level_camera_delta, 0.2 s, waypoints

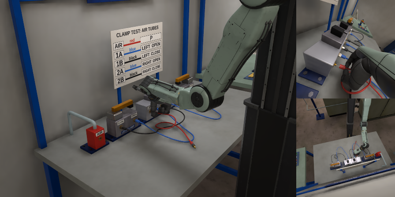R 37 643 1313, -12 98 12, 70 0 71, 0, tips 23 46 128, 25 65 130, 8 53 86, -13 48 76. Base. Camera 689, -1 38 92, 100 2 0

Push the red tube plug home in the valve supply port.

R498500502t502518490i503483490m500500497r500500498 B500500500
